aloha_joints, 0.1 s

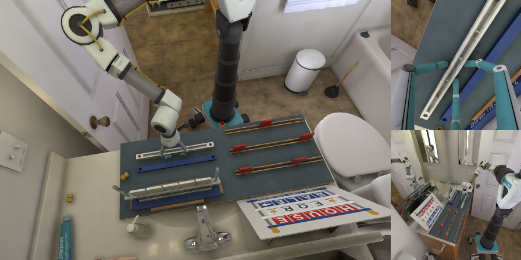R joints 59 83 -107 115 60 -50 60, 339 -473 30, 0 0 -100, 96 -27 0, 45, tips 0 -28 200, 25 14 200, -26 15 199. Torso joints 535. Base. Camera 737 -507 945, -45 16 -88, 42 90 -5
[1.024, 1.448, -1.864, 2.012, 1.051, -0.873, 1.047, 0.26, 0.000, -0.028, 0.200, 0.025, 0.014, 0.200, -0.026, 0.015, 0.199, 0.535, 0.000, 0.000, 0.000]

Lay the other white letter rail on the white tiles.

[1.024, 1.448, -1.864, 2.013, 1.050, -0.873, 1.047, 0.14, 0.000, -0.017, 0.200, 0.014, 0.008, 0.200, -0.016, 0.009, 0.199, 0.535, 0.000, 0.000, 0.000]
